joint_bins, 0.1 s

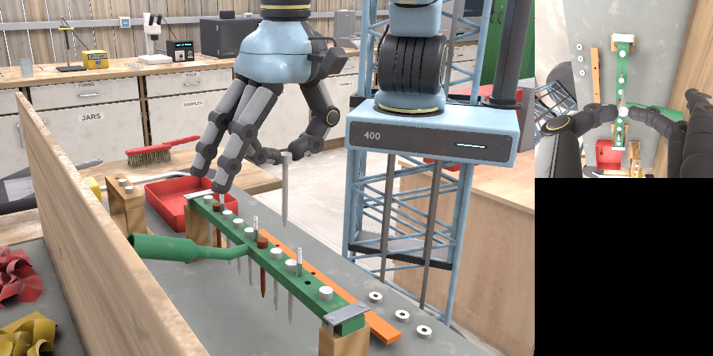R joints 2 19 -7 107 2 55 26, 656 -77 292, 0 -1 -100, 82 -57 0, 13, tips 0 -21 158, 30 106 171, 0 16 160, -30 107 170. Torso joints 523. Camera 1210 144 495, -85 -38 -36, -40 92 -1

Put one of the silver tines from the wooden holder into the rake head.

126 132 129 128 128 124 131 0 128 128 128 128 128 128 128 128 128 128 128 128 128
